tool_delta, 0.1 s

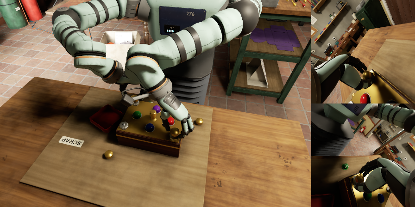R -75 441 477, 0 100 0, 96 0 28, 27, tips 13 20 104, 20 60 105, 5 59 105. L 45 441 341, 0 100 0, -88 0 48, 27, tips 13 -20 104, 20 -59 105, 5 -59 105. Base. Camera 558, -1 70 71, 100 2 0

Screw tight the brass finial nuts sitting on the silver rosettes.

R500499501500500500499t500500500i500500500 L501500501500500500499t500500500i501501500m500500500 B500500500
